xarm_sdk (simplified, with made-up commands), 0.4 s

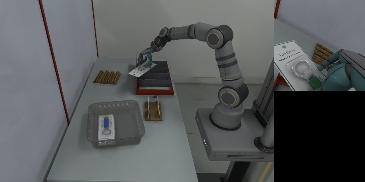R 454 -321 171, 6 16 -99, 93 -37 0, 34, tips 12 7 105, 12 70 106, 5 37 53. Base. Camera 485 791 731, 1 -83 -55, -100 -1 0
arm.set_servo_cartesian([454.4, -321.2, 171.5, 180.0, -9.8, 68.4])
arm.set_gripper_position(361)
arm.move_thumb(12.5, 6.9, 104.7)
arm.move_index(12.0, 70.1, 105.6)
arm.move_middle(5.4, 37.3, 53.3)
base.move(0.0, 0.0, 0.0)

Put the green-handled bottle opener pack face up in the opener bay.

arm.set_servo_cartesian([411.7, -453.7, 168.1, 179.9, -9.1, 45.0])
arm.set_gripper_position(198)
arm.move_thumb(13.5, 20.2, 103.7)
arm.move_index(13.5, 57.3, 104.5)
arm.move_middle(5.4, 36.9, 53.6)
base.move(0.0, 0.1, 0.0)
